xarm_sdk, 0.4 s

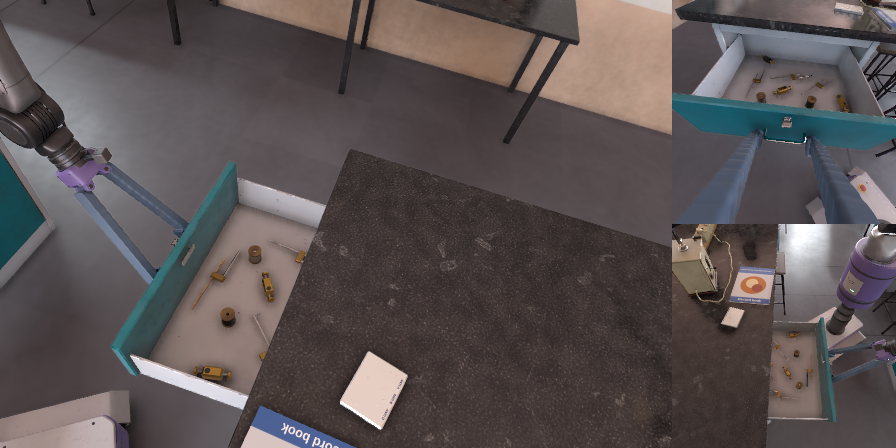R 548 322 750, 46 -31 -83, -57 -82 0, 112. Camera 633 -315 1703, 28 54 -80, 94 -30 13
arm.set_servo_cartesian([547.7, 321.5, 750.4, -179.8, -33.5, -34.6])
arm.set_gripper_position(502)

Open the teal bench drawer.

arm.set_servo_cartesian([545.4, 321.7, 747.0, -180.2, -33.2, -33.9])
arm.set_gripper_position(592)
